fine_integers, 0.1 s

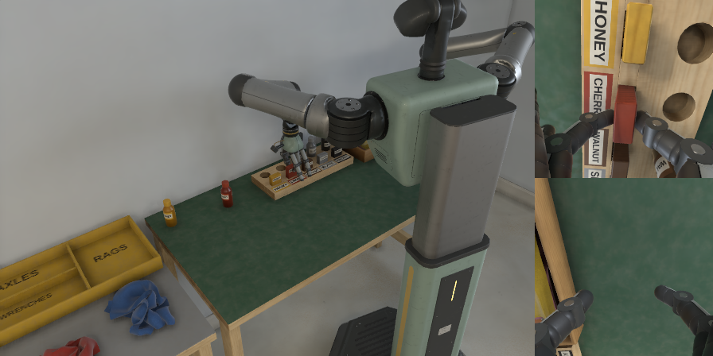R 446 -318 149, 0 0 -100, -97 -22 0, 61, tips 0 -40 145, 23 101 131, 0 39 147, -23 103 129. L 527 200 75, 0 1 -100, 97 25 1, 14, tips 0 17 144, 23 -89 140, 0 -15 146, -23 -79 145. Base. Camera -879 807 1083, 78 -28 -57, -37 -93 -6
44642,-31842,14885,-24568,19564,-8,6135,0,-4031,14486,2303,10112,13056,0,3874,14651,-2303,10253,12930,52744,20007,7485,-19209,-24824,-134,1445,0,1747,14416,2303,-8869,14023,0,-1468,14575,-2303,-7932,14483,0,0,0

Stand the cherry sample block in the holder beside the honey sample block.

44634,-31845,14888,-24576,19571,-21,6182,0,-4033,14488,2303,10355,12819,0,3988,14654,-2303,10280,12930,52843,19986,7029,-19226,-24832,-140,0,0,573,13951,2303,-8894,14043,0,144,13881,-2303,-7999,14443,3,2,3
